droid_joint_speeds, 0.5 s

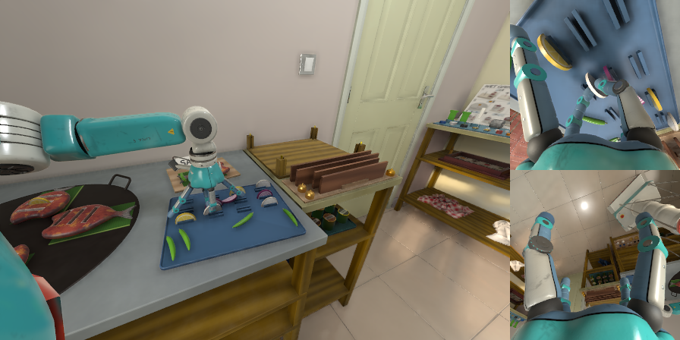R joints 88 102 -56 123 122 -104 -42, 301 -379 424, 0 0 -100, 0 100 0, 126, tips 0 -73 123, 72 0 123, 0 72 123, -72 0 123. L joints 13 53 -23 105 -126 92 97, 373 403 27, 0 0 -100, 37 93 1, 5, tips 0 9 123, 94 0 111, 0 -10 124, -92 0 112. Torso joints 531. Base. Head 40 27. Camera 146 59 334, 68 57 -45, 64 -77 0

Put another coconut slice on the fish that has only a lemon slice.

[0.00, 0.00, 0.00, 0.00, 0.00, 0.00, 0.00, 0.00, 0.000, 0.000, 0.000, 0.000, 0.000, 0.000, 0.000, 0.000, 0.000, 0.000, 0.000, 0.000, -0.06, 0.19, 0.18, 0.19, 0.20, 0.11, 0.01, 1.00, 0.000, -0.016, -0.008, -0.007, 0.000, 0.005, 0.000, 0.024, -0.013, 0.005, 0.000, 0.005, 0.000, 0.000, 0.000, 0.000, 0.00, 0.00]
